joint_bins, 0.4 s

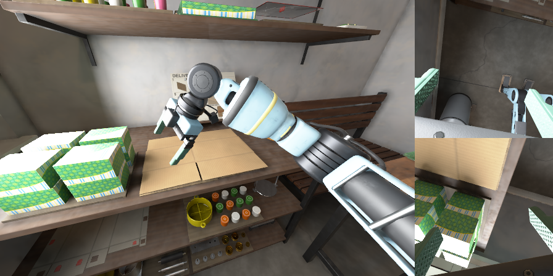R joints 125 19 -62 83 90 -84 128, 605 2 193, 19 53 -83, -87 -31 -39, 110. L joints 160 76 -100 111 106 -108 37, 431 416 169, 0 0 -100, 0 -100 0, 110. Torso joints 259. Base. Head -15 29. Camera 246 -24 405, 84 -23 -49, -26 -97 0

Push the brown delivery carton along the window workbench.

108 141 143 110 139 101 155 255 128 128 128 128 128 128 128 255 129 128 128 128 128 128
